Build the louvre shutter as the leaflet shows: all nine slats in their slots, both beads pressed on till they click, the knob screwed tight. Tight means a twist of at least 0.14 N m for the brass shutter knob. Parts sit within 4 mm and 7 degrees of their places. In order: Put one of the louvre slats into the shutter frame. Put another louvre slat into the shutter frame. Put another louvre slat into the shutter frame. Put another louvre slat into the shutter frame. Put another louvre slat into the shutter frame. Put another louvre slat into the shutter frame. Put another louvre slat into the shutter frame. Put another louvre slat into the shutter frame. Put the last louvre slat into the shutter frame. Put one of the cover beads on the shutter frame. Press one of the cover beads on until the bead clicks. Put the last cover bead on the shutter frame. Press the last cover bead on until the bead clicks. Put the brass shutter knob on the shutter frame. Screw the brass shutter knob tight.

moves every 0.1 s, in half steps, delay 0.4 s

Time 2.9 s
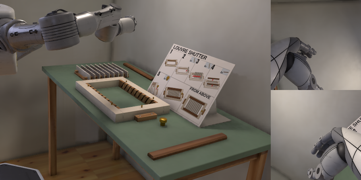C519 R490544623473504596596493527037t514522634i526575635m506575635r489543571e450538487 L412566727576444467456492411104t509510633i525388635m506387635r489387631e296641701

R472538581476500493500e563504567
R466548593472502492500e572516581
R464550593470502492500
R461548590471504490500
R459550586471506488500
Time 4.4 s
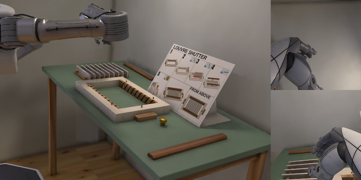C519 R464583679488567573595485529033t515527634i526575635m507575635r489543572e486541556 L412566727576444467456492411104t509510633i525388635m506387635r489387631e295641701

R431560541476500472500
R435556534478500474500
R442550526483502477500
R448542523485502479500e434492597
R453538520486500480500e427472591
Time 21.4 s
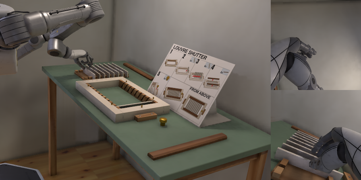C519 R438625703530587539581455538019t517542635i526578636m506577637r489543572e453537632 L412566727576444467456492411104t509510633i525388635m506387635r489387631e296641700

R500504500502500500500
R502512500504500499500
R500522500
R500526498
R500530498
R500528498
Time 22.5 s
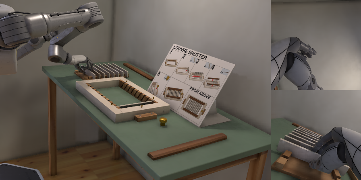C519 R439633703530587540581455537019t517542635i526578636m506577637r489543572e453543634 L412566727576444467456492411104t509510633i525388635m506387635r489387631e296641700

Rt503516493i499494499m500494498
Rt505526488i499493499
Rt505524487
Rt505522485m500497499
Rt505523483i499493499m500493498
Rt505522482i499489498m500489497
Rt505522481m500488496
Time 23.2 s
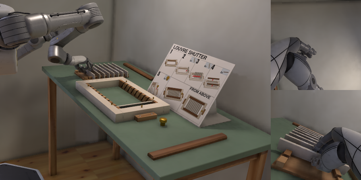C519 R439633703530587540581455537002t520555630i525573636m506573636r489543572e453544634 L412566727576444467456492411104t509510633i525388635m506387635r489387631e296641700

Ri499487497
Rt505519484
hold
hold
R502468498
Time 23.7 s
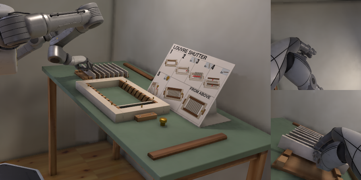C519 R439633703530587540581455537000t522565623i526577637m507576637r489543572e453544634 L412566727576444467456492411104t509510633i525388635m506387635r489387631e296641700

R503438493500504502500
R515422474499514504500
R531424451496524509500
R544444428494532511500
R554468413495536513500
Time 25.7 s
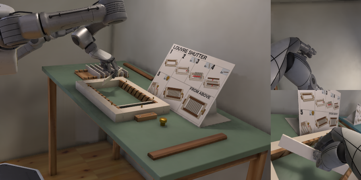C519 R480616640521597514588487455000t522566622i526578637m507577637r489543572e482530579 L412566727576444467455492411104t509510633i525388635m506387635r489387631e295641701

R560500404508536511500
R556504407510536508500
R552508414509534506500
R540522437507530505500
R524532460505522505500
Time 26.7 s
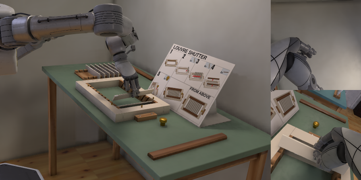C519 R508621596513598517545510411000t522566622i526578637m507577637r489543572e481535534 L412566726576445467456492411104t509510633i525388635m506387635r489387631e295641700

hold
R498498502
R496498503
hold
hold
hold
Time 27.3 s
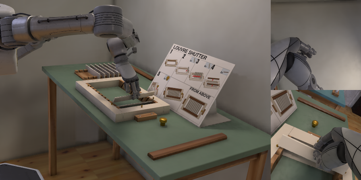C519 R509622595514598517544509411000t522566622i526578637m507577637r489543572e481535534 L412566727576444467456492411104t509510633i525388635m506387635r489387631e295641700

R497506505
R493512507498500502500
R491512506
R490510502
R493510504498498502500
R495512507497496505500
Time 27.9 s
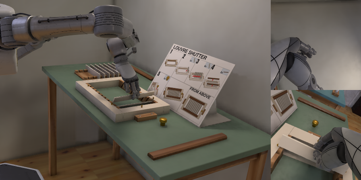C519 R508622596514598517544509411000t522566622i526578637m507577637r489543572e482535534 L412566726576444467456492411104t509510633i525388635m506387635r489387631e295641700

R495520513497496505500
R491528518
R488530521498498500500e510514531
R489526517e508512529
R492514510500500500500
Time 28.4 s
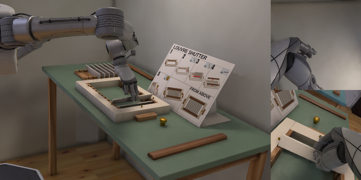C519 R507626598511598515545509411000t522566622i526578637m507577637r489543572e483537537 L412566726576444467456492411104t509510633i525388635m506387635r489387631e295641700

hold
hold
hold
Rt499494504i500499500m500499500
Rt495474511i500499500
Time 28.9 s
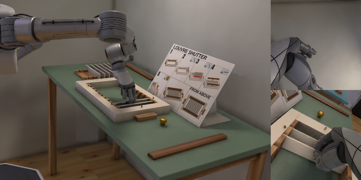C519 R505633602509599514546508411000t522566622i526578637m507577637r489543572e485541544 L412566727576444467456492411104t509510633i525388635m506387635r489387631e296642700

Rt494473512i500499500
Rt495472510i500499500m500499500
Rt499497501
Rt502509497
hold
Rt502510497
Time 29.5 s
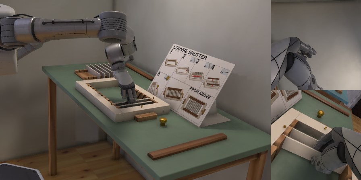C519 R505633602509599514546508411015t518546632i526578637m507577637r489543572e485541544 L412566726576444467456492411104t509510633i525388635m506387635r489387631e296642700

Rt501506498
Rt501504498
hold
Rm500499500
R500494498
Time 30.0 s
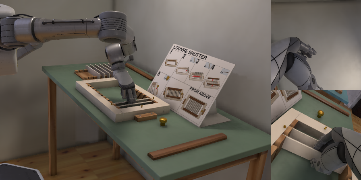C519 R505633602509599514546509411014t518548631i526579637m507577638r489543572e485541544 L412566726576444467456492411104t509510633i525388635m506387635r489387631e296642700

R505476487
R511454475500498500500
R509434482498492498500
R496428503495484497500t500498502
R476446542493476493500t499494503
R458470574492470491500t498493504
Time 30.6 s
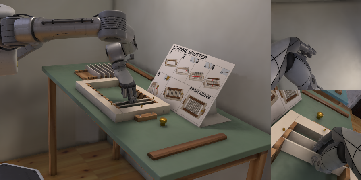C519 R506630601509599514546508411009t519552629i526578637m507577638r489543572e484540542 L412566727576444467456492411104t509510633i525388635m506387635r489387631e296642700

R449490590490466492500t499493503
R447496591492466489500e510494598
R445500591494466489500e505494603
R445498589494464489500t500498501
R447500589494464489500
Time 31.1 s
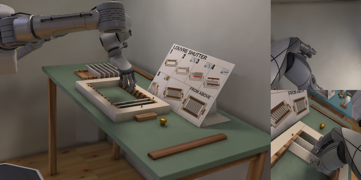C519 R501617609511599511563502422015t518546633i526578637m507577638r489543572e483533544 L412566727576444467456492411104t509510633i525388635m506387635r489387631e296642700

R447500589496466489500
R447500589496466489500
R447498589496464489500
R446500587498464488500
R446500587500466488500
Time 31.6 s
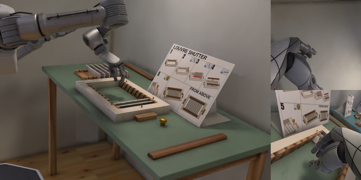C519 R487617633518598509584490446019t517542635i526578637m507577638r489543572e484531570 L412566727576444467456492411104t509510633i525388635m506387635r489387631e296642700

R448500586500466488500
R448500586501464487500
R448500584501464487500
R448498584504464489500
R448500584504464489500
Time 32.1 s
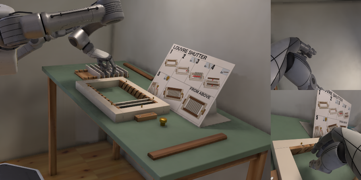C519 R473617657525596512594478475019t517542635i526578637m507577638r489543572e478532595 L412566727576444467456492411104t509510633i525388635m506387635r489387631e296642700

R450500584504466489500
R450500586506466489500
R450502584506464489500
R451508581506464489500
R455516577508466488500
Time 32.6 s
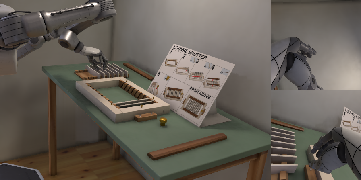C519 R460618681530593522595468506019t517542635i526578637m507577638r489543572e468532613 L412566727576444467456492411104t509510633i525388635m506387635r489387631e296642700

R465528560506472491500
R477536539505478495500
R489524517505488497500
R498508502504496499500
hold
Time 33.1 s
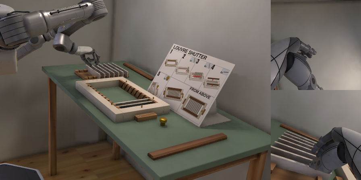C519 R447621704531588535585458532019t517542635i526577637m507577638r489543572e458534627 L412566727576444467456492411104t509510633i525388635m506387635r489387631e296642700

hold
hold
R500498498
R499498496
hold
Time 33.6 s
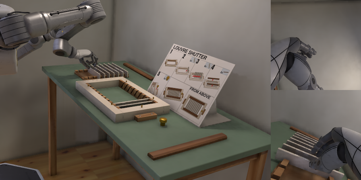C519 R445625707530587539581455537019t517542635i526578637m507577638r489543572e455538630 L412566727576444467456492411104t509510633i525388635m506387635r489387631e296642700

R501498496
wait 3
R499514496
R501530496502500500500
R502538498
R500536498
R499522496
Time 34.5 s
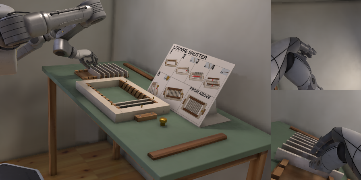C519 R445625707530587539581455537019t517542635i526578637m507577638r489543572e456538630 L412566727576444467456492411104t509510633i525388635m506387635r489387631e296642700

R500506498
R500498498
hold
Rt501507498i499499499m499500498
Rt505525489i499493499m499494498
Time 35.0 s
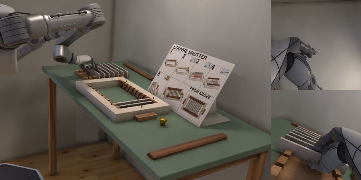C519 R445634707530587540581455537019t517542635i526577637m507577638r489543572e455544632 L412566727576444467456492411104t509510633i525388635m506387635r489387631e296642700

Rt505525488
Rt504521488
Rt505520485i499494499m500493498
Rt505523482i499491497m500489496
Rt505522482i499489498
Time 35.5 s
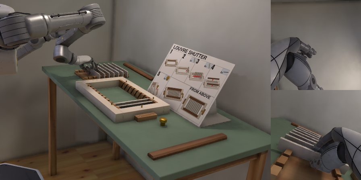C519 R445634707530587540581455537009t519550632i525576636m507575636r489543572e455545632 L412566727576444467456492411104t509510633i525388635m506387635r489387631e296642700

Rt505522481
Ri499488498
hold
hold
R502468498
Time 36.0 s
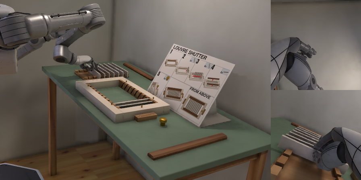C519 R445634707530587540581455537000t522564624i525577636m507577637r489543572e455544632 L412566727576444467456492411104t509510633i525388635m506387635r489387631e296642700

R503438493500502502500
R513422475499514504500
R525426454496526509500
R537444433496534511500
R547466419496536511500
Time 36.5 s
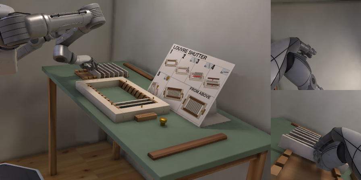C519 R445632707530587540581455537000t522566622i526578637m507577637r489543572e455543631 L412566727576444467456492411104t509510633i525388635m506387635r489387631e296642700

R551486410495538513500
R550494408495538513500
R550498408497538513500
R550498408499538513500
R552500406499540515500
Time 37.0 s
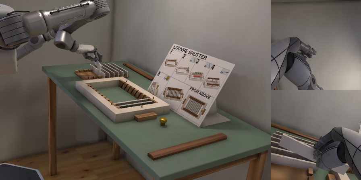C519 R453616694531590531591462519000t522567622i526579637m507577637r489543572e461531622 L412566727576444467455492411104t509510633i525388635m506387635r489387631e296642700

R552500406499540515500
R552500408500538512500
R552500408500538512500
R552500406501538514500
R552500406503538514500
